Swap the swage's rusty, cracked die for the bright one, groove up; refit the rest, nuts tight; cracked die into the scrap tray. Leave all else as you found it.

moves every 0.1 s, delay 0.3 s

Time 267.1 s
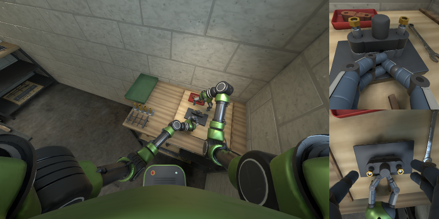C558 R567673367500600500590500457087t500448646i512551647m488552646e562648282 L560698353558545568576500435000t500505645i512496646m488497645e458653264 E500558

Lm500499502
hold
hold
hold
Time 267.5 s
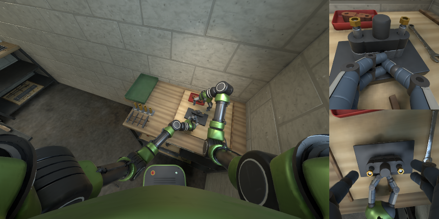C558 R567673367500600500590500457087t500448646i512551647m488552646e563648282 L560698353558545568576500435000t500505645i512496646m488498644e459652264 E500558

R502500501
Lm500498502
Lt500498499
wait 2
R501511500
R502521501
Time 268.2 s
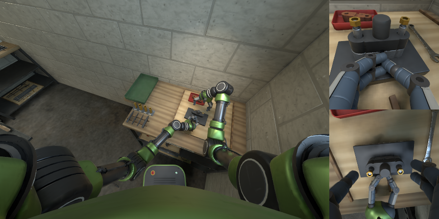C558 R567673368500600500590500457087t500448646i512551647m488552646e563648283 L560698353558545568576500435000t500505645i512496646m488498644e459652265 E500558

R502528501500501500500 Lm500498502
R502527501
R501519500
hold
hold
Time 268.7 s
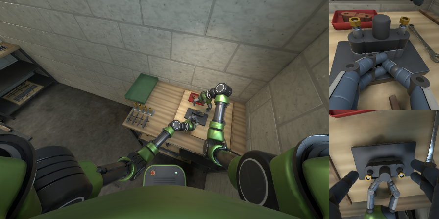C558 R568678368500600500590500457087t500448646i512551647m488552646e563648281 L560698353558545568576500435000t500505645i512496646m488498644e459652265 E500558

Lm500497502
hold
Lt500499499
R497500504
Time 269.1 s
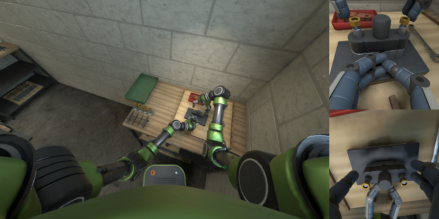C558 R568683368500600500590500456087t500448646i512551647m488552646e562649280 L560698353558545568576500435000t500505645i512496646m488498644e459652265 E500558

R490500510
R486500505
R486500489
R486500473
R481500463
R490500465m500494501
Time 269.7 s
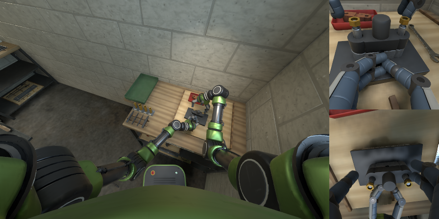C558 R565683370500600500590500456087t500448646i512551647m488552646e561649280 L560698353558545568576500435000t500505645i512496646m488497643e459652264 E500558

R517500476m500494501
R529501491i500493501m500498501
R523501508m500499500
R513501515500500500500i500499500
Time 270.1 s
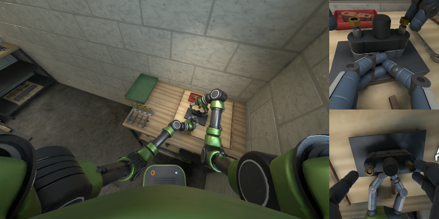C558 R561683361500600500590500457092t500448646i512558646m488554646e559652273 L560698353558545568576500435000t500505645i512496646m488497643e458653264 E500558

R515500516
R511499521m500501500
R495499530t500508501
R481499524t500510501
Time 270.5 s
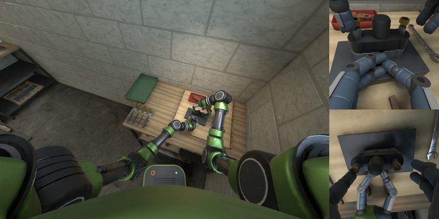C558 R567683360499600500590501457092t500443645i512552647m488551647e561651274 L561698354558544568576500435000t500505645i512496646m488497643e459652265 E500558

R477499504t500504500
R479500481t500500499
R478500467t500498500m500499500
R490500468m500494500
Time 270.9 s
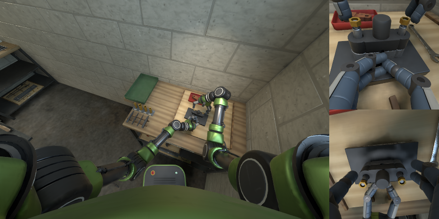C558 R566683368500600500590500457087t500448646i512552647m488552647e561649280 L560698353558545568576500435000t500505645i512496646m488497643e458653264 E500558

R518501477m500495500 Lm500497503
R530501491i500493501m500498500
R523501507
R513501515
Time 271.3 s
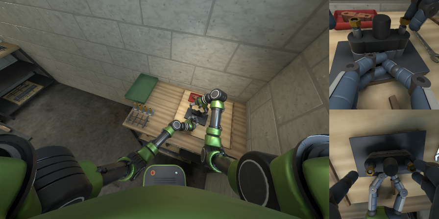C558 R561683361500600501590500457092t500447645i512558646m488553646e559652273 L560698353558545568576500435000t500505645i512496646m488497643e459653264 E500558

R515500516t500503500
R511500520t500506501
R495500530t500509501
R481499524t500511501
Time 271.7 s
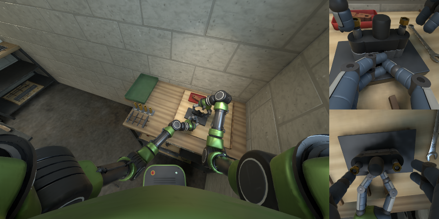C558 R567683360499600500591501457093t500442645i512552647m488552646e561651274 L561698354558544568576500435000t500505645i512496646m488497643e459652265 E500558

R477499504t500504500 Lm500496503
R479499481t500499500
R478500467
R490500467
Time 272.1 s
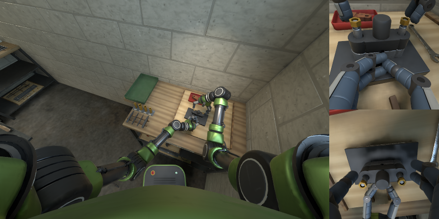C558 R567683368500600500590500457087t500448646i512552647m488552646e562649280 L560698353558545568576500435000t500505645i512496646m488498643e459652264 E500558

R517501477m500495501
R529501490m500499501
R523501507
R513501515i500499500
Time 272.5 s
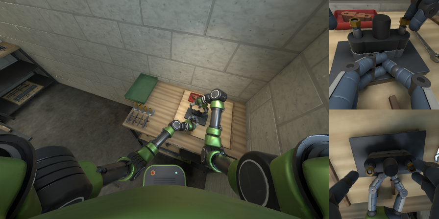C558 R561683361500600501590500457091t500448646i512558646m488553646e559652273 L560698353558545568576500435000t500505645i512496646m488497643e459653264 E500558

R515500516
R511500521
R495500530t500508501m500500499
R481500524t500510501 Lt500499499
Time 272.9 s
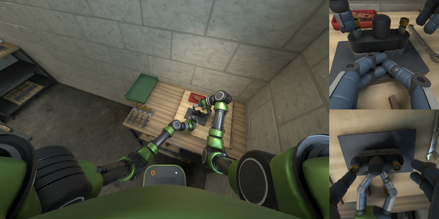C558 R567683360499600500591501458093t500442645i512552647m488552647e561651274 L561698354558544568576500435000t500505645i512496646m488497643e459652265 E500558

R477499504t500504501
R479499481t500501500
R478500467t500498500
R490500467m500494501
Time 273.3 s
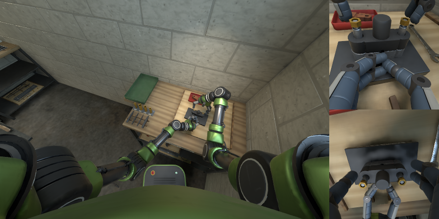C558 R567683368500600500590500457088t500447645i512552647m488552647e562649280 L560698353558545568576500435000t500505645i512496646m488498643e459652264 E500558

R517501477m500494501
R529501491m500498501
R523501507
R513501515
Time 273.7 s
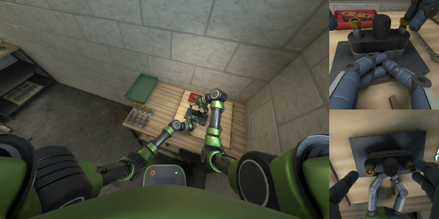C558 R561683361500600501590500457092t500447646i512558646m488554646e559652273 L560698353558545568576500435000t500506644i512496646m488497643e459653264 E500558

R515500516
R511500520t500506501
R495499530t500509501
R481499524t500510501
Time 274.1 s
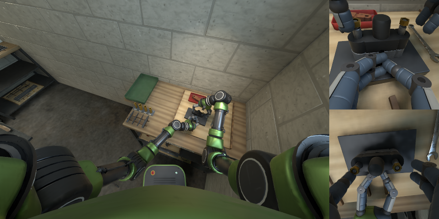C558 R567683360499600500590501457093t500442645i512552647m488552647e561651273 L561698354558544568576500435000t500506644i512496646m488498643e459652265 E500558

R477499504t500504500
R479500481t500499500
R478500467
R482500467m500494500
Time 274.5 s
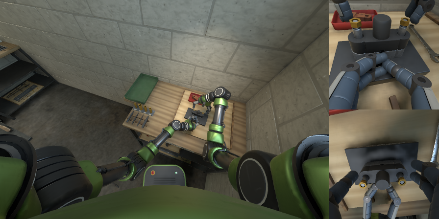C558 R567683368500600500590500457087t500448646i512552647m488552647e562649280 L560698353558545568576500435000t500506644i512496646m488498643e459652264 E500558

R496500475m500495500
R506500483i500492501
Ri500493501
Ri500498500
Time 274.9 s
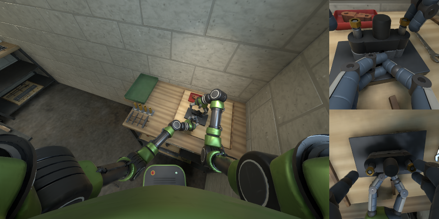C558 R561683361500600501590500457092t500447646i512559646m488553647e559652273 L560698353558545568576500435000t500506644i512496646m488497643e458653264 E500558

hold
Ri500501500
hold
R503501500
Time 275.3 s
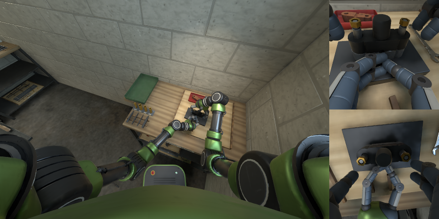C558 R562683357500600500590500457087t500447646i512551647m488552647e559653270 L560698354558545568576500435000t500506644i512496646m488498643e459652265 E500558

R515501501
R525501504
R520501511
R509501517
R509500518
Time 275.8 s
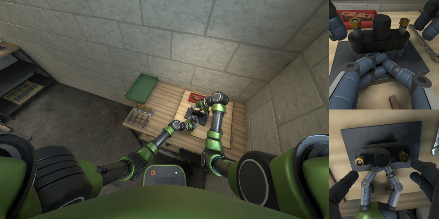C558 R563683357500600500590500457087t500447646i512552647m488552647e559653270 L560698354558545568576500435000t500506644i512496646m488498643e459652265 E500558

R514500520
R504500528t500506501
R487500531t500510501
R477499515t500509501
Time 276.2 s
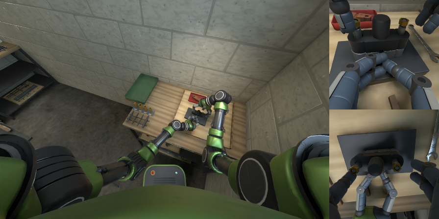C558 R568683361499600500591501458093t500442645i512552647m488552647e561651274 L561698354558544568576500435000t500506644i512496646m488497644e459652266 E500558

R478499491t500502500
R479500472t500499500
R481500465
R502500472m500493501
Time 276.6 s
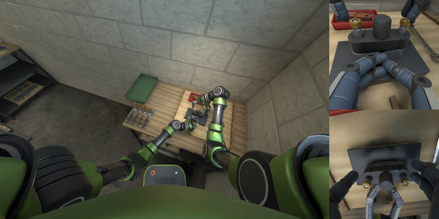C558 R566683368500600500590500457087t500448646i512552647m488552647e561649280 L560698353558545568576500435000t500506644i512496646m488498643e458652264 E500558

R526502482t500499500m500498500
R528501500i500494500
R517501512i500498500 Lt500498500
R512500516
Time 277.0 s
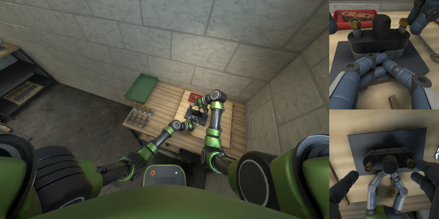C558 R561683360500600500590500457090t500448646i512557646m488552647e559652272 L560698353558545568576500435000t500506644i512496646m488497643e459652264 E500558

R515500517
R504500525t500507500
R487500530t500510501
R478499515t500508501
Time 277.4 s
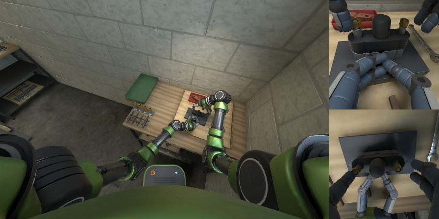C558 R567683361499600500591501458093t500441645i512552646m488552646e561651274 L561698354558544568576500435000t500506645i512496646m488498643e459652265 E500558

R478499492t500501500
R479500473t500498500
R481500466
R502501472m500493501
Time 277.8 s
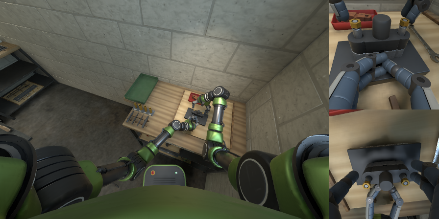C558 R566683368500600500590500457086t500449646i512552647m488552646e561649280 L560698353558545568576500435000t500506645i512496646m488498643e458652264 E500558

R526502482
R528501499i500493501m500499501
R517501512i500498500
R512500516
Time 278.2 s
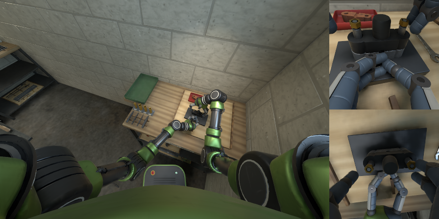C558 R561683360500600500590500457091t500447646i512557646m488553646e559652272 L560698353558545568576500435000t500505645i512496646m488497643e459652264 E500558

R515500517
R504500524t500507501
R487500530t500509501
R477499515t500508501
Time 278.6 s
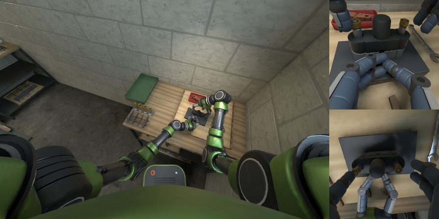C558 R568683361499600500591501458093t500441645i512551647m488552647e561651274 L561698354558544568576500435000t500506645i512496646m488498643e459652265 E500558

R478499492t500501500
R479500472m500500499
R481500465t500498500
R502500472m500492500
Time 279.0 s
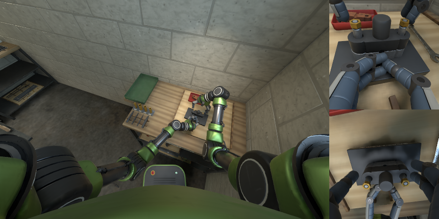C558 R566683369500600500590500457086t500449646i512552646m488552647e561649280 L560698353558545568576500435000t500506645i512496646m488498643e458652264 E500558

R526501482t500499500m500497501
R528501499i500493501
R517501512i500498501
R512501516
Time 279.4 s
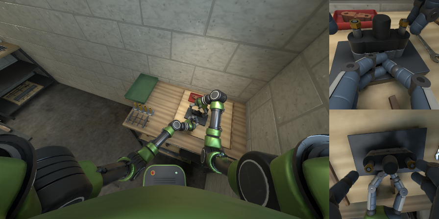C558 R561683360500600500590500457090t500448646i512557646m488552646e559652272 L560698353558545568576500435000t500506645i512496646m488497643e459652264 E500558

R515500517
R504500525t500507501m500501500
R487500530t500509501 Lt500499499
R478499515t500508501
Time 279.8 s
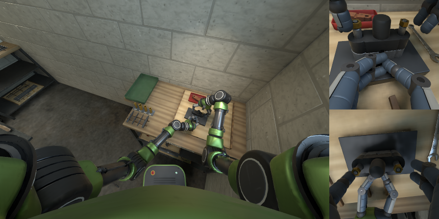C558 R567683361499600500591501458093t500442645i512552647m488551647e561651274 L561698354558544568576500435000t500506645i512496646m488498643e459652265 E500558

R478499492t500501500
R479500472t500498500
R481500465m500496500
R502501472m500492500
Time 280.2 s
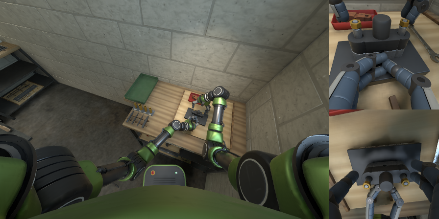C558 R566683369500600500590500457086t500449646i512552647m488552647e561649280 L560698353558545568576500435000t500506645i512496646m488498643e458652264 E500558

R526502482i500497500m500497500
R528501499i500493500
R518501512i500498500
R512500516
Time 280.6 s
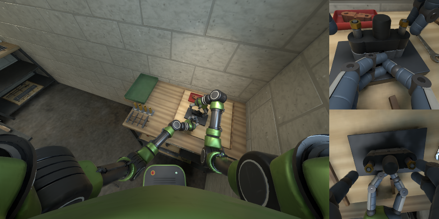C558 R561683360500600500590500457091t500447646i512557646m488552647e559652272 L560698353558545568576500435000t500506644i512496646m488498643e459652264 E500558

R516500516t500505500
R511499520t500507501
R501499524t500510501
R494499521t500509501
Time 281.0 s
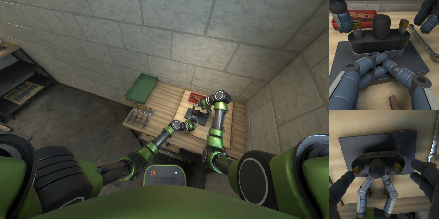C558 R568684361499600500591501458094t500441645i512552647m488552647e561651274 L561698354558544568576500435000t500506645i512496646m488498643e459652265 E500558

Rt500502500
Rt500498500
hold
hold
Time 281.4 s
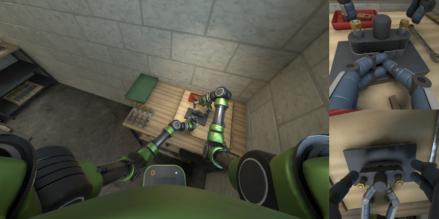C558 R569683368500600500590500457086t500449646i512552647m488552647e562649280 L560698353558545568576500435000t500506645i512496646m488498643e459652264 E500558

R500500500
hold
hold
R499501500
hold
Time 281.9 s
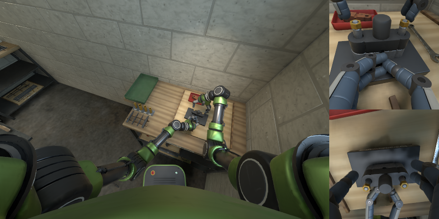C558 R568683369500600500590500457088t500447646i512552647m488552647e562649281 L560698353558545568576500435000t500506645i512496646m488498643e459652264 E500558

hold
R500500500
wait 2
R493500504
R486500506
R484500495
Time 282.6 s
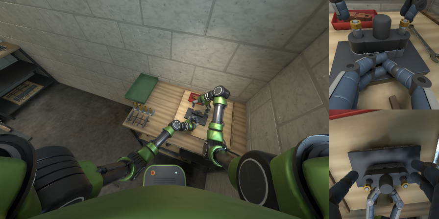C558 R568684369500600500590500457088t500447646i512552647m488552647e562649281 L560698354558545568576500435000t500506645i512496646m488498643e459652265 E500558

R485500479
R483500466
R482501461
R501500468m500492501
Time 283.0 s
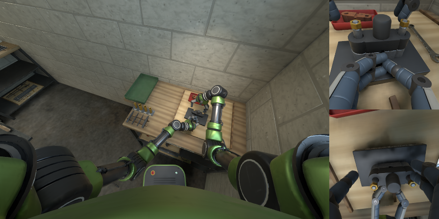C558 R564683369500600500590500457088t500447646i512552647m488552647e561649281 L560698353558545568576500435000t500506645i512496646m488498643e459652264 E500558

R525501481
R528501499i500492501
R517501513i500497500 L498514497
R513501516i500499500
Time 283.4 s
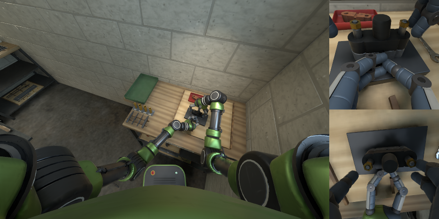C558 R562683359500600501590500457090t500447646i512556646m488553647e559652272 L560698353558545568576500435000t500506644i512496646m488497643e458653264 E500558

R515500517
R504500524t500506501i500501500
R486500530t500508501
R477499516t500506500
